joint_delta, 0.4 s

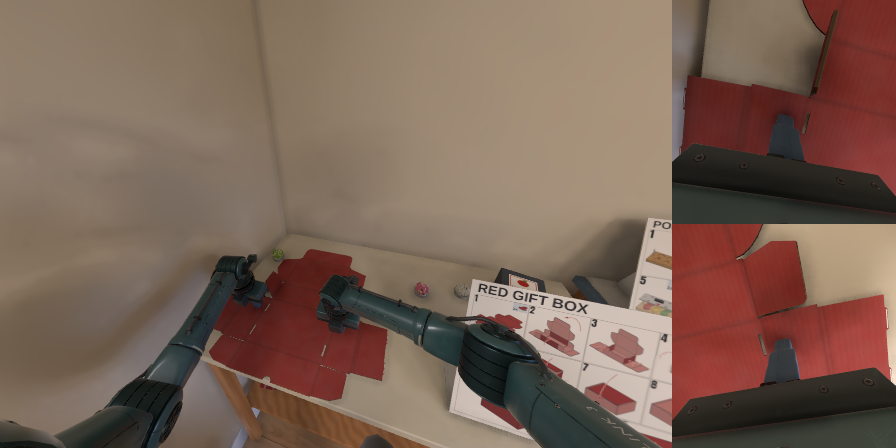R joints 60 -5 -86 56 47 -74 73, 515 57 797, 24 -4 -97, -14 -99 0, 0. L joints 29 18 -4 70 20 -84 -11, 558 338 797, 25 -2 -97, -14 -99 -2, 0. Torso joints 446. Base. Camera 114 12 1397, 84 13 -52, 15 -99 0

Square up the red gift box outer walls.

R490553502560493493513500 L496476482508485498519501 T499 B500500501
